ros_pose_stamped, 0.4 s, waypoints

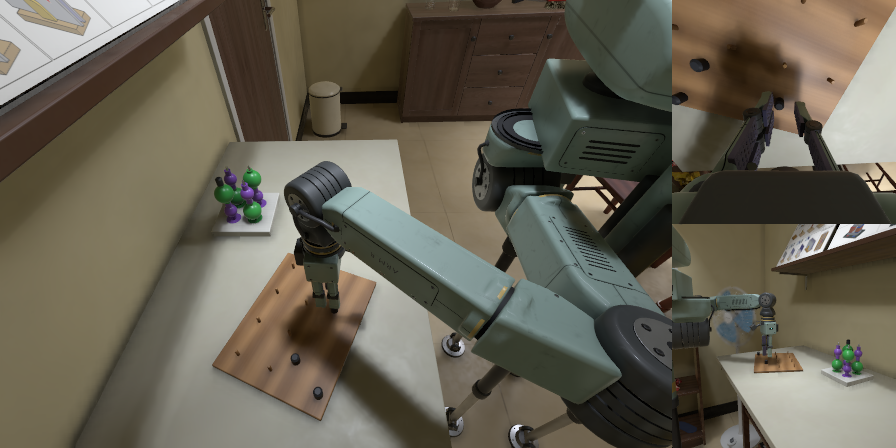R 515 218 67, 0 -1 -100, 17 -98 1, 27. Base. Camera 392 511 583, 22 -65 -72, -96 -28 -4
pose: {position: {x: 0.5149, y: 0.2182, z: 0.0673}, orientation: {x: 0.996, y: 0.087, z: 0.002, w: 0.003}}
gripper: {position: 0.0269}
base: {forward: 0.0000, left: 0.0000, turn_left: 0.000}

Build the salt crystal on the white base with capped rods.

pose: {position: {x: 0.5058, y: 0.2226, z: 0.0578}, orientation: {x: 0.996, y: 0.087, z: -0.002, w: 0.002}}
